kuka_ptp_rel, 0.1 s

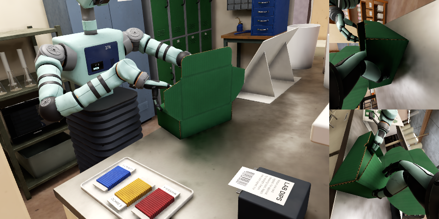R joints 56 39 -40 108 55 -75 29, 568 -67 100, 48 -6 -87, 58 77 27, 54, tips 13 7 105, 18 75 105, 3 72 105. L joints 60 36 -35 61 114 -68 -83, 657 134 28, 59 -19 -78, 23 97 -6, 3, tips 9 -31 104, 18 -45 103, 8 -46 104. Torso joints 266. Base. Camera 1175 -693 456, -65 65 -39, 73 68 -9

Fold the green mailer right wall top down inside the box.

R: PTP_REL {A1 0.60, A2 0.08, A3 -1.24, A4 -0.39, A5 -0.57, A6 0.15, A7 -2.54}
R: GRIP(56.8)
L: GRIP(0.6)
